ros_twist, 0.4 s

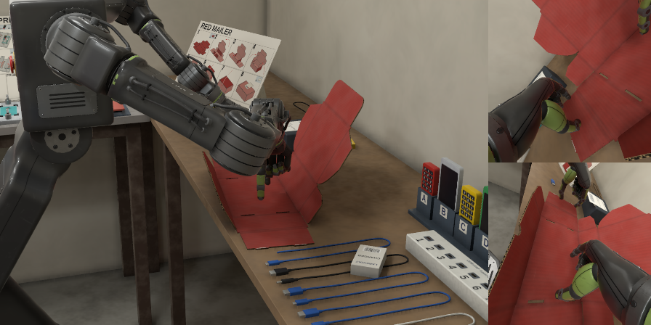R 435 -29 843, -5 -2 -100, 47 88 -4, 55, tips 15 -1 125, 15 95 125, 6 44 74, -10 40 66, -21 39 60. L 467 237 840, 12 1 -99, -94 31 -11, 31, tips 16 -15 125, 16 -79 125, 6 -43 72, -10 -40 64, -21 -39 58. Base. Camera -49 -1480 1471, 27 90 -35, 96 -29 -1

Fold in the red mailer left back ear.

right_twist: {linear: {x: -0.030, y: 0.026, z: -0.090}, angular: {x: 0.07, y: -0.07, z: 0.32}}
right_gripper: {position: 0.055}
right_thumb: {thumb_x: 0.000, thumb_y: 0.000, thumb_z: 0.000}
right_index: {index_x: 0.000, index_y: 0.000, index_z: 0.000}
right_middle: {middle_x: 0.000, middle_y: 0.000, middle_z: 0.000}
right_ring: {ring_x: 0.000, ring_y: 0.000, ring_z: 0.000}
right_little: {little_x: 0.000, little_y: 0.000, little_z: 0.000}
left_twist: {linear: {x: 0.031, y: -0.026, z: 0.005}, angular: {x: 0.04, y: -0.34, z: -0.58}}
left_gripper: {position: 0.030}
left_thumb: {thumb_x: 0.001, thumb_y: -0.032, thumb_z: -0.015}
left_index: {index_x: 0.002, index_y: 0.023, index_z: -0.002}
left_middle: {middle_x: 0.000, middle_y: 0.000, middle_z: 0.000}
left_ring: {ring_x: 0.000, ring_y: 0.000, ring_z: -0.003}
left_little: {little_x: -0.001, little_y: -0.002, little_z: 0.000}
cmd_vel: {linear: {x: 0.000, y: 0.000}, angular: {z: 0.000}}
